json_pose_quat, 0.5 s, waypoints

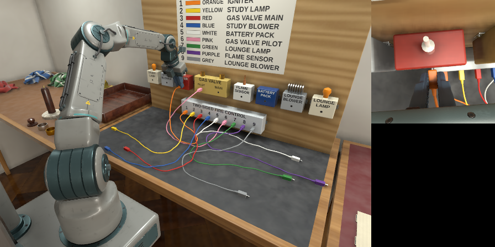R 723 201 194, 39 -1 -92, 0 -100 1, 12. Base. Camera -131 -440 528, 72 52 -46, 57 -82 -3
{"arm": {"position": [0.723, 0.201, 0.194], "rotation": [0.006, 0.980, 0.000, 0.199], "gripper": 0.012}, "base": [0.000, 0.000, 0.000]}

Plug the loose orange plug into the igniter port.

{"arm": {"position": [0.739, 0.200, 0.194], "rotation": [0.006, 0.978, -0.001, 0.208], "gripper": 0.000}, "base": [0.000, 0.000, 0.001]}
